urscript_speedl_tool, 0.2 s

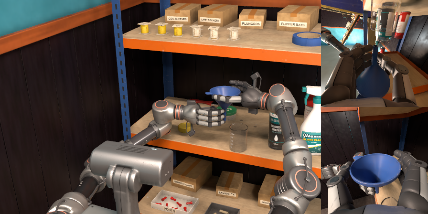R 217 594 1506, -77 1 64, 64 2 77, 108, tips 0 -63 146, 23 53 147, 0 62 146, -23 53 147. L 201 688 1510, 97 0 -24, 24 0 97, 11, tips 0 16 145, 23 -13 146, 0 -14 147, -23 -14 146. Base. Camera 839, -2 39 92, 100 5 0

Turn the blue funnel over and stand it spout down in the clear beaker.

speedl(in_tool([0.000, 0.000, 0.000, 0.00, 0.00, 0.00]), a=5) # right
rq_move(70) # right
set_thumb([0.000, -0.019, -0.003]) # right
set_index([0.000, 0.005, 0.000]) # right
set_middle([0.000, 0.010, 0.000]) # right
set_ring([0.000, 0.006, 0.000]) # right
speedl(in_tool([0.002, 0.001, -0.002, 0.00, 0.00, 0.00]), a=5) # left
rq_move(255) # left
set_thumb([0.000, 0.039, 0.013]) # left
set_index([0.000, -0.022, 0.009]) # left
set_middle([0.000, -0.017, 0.009]) # left
set_ring([0.000, -0.025, 0.011]) # left
set_base([0.000, 0.000, 0.00])
